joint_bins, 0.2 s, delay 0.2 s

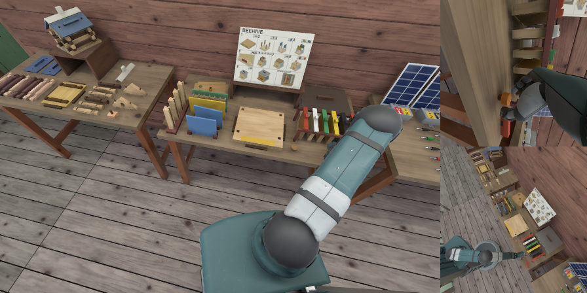R joints 53 66 97 -40 -57, 433 -523 32, -11 -69 -71, 98 -18 3, 28, tips 15 17 125, 15 76 126, 6 43 74. Torso joints 689. Base. Head -9 55. Camera 11 161 870, 56 -9 -82, -16 -99 0

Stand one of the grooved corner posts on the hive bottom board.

128 109 139 136 128 73 128 128 128 128 128 128 128 128 128 128 128 128 128 128 128
